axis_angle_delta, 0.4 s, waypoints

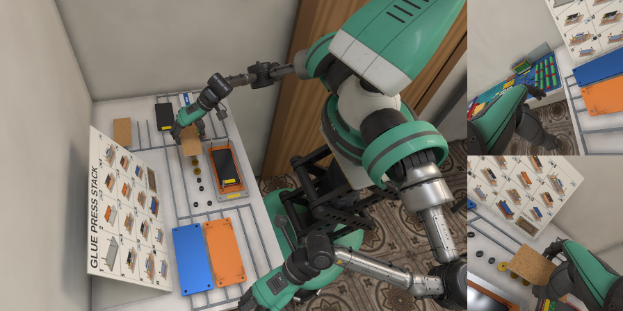R 556 -159 106, 1 2 -100, 100 2 1, 59, tips 15 9 125, 24 83 125, 6 83 125, -10 42 56, -22 41 51. L 476 395 120, 0 -1 -100, -95 -30 0, 93, tips 16 7 124, 23 -101 125, 6 -101 125, -10 -40 66, -22 -39 60. Base. Camera 647 577 948, -20 -59 -78, -97 25 6

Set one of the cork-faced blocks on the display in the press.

right position: -7.9 6.2 0.1; rotation: -0.72 0.16 -0.68 0.9; gripper: 4.4; thumb: 0.1 1.5 -0.1; index: 0.0 -0.8 0.0; middle: 0.0 -0.7 -0.1; ring: 0.0 0.0 0.0; little: 0.0 0.0 0.0
left position: 0.0 0.0 0.0; thumb: 0.0 0.1 0.0; middle: 0.0 0.0 0.0; ring: 0.0 0.0 -0.1; little: 0.0 0.0 0.0
base: 0.0 0.0 0.0
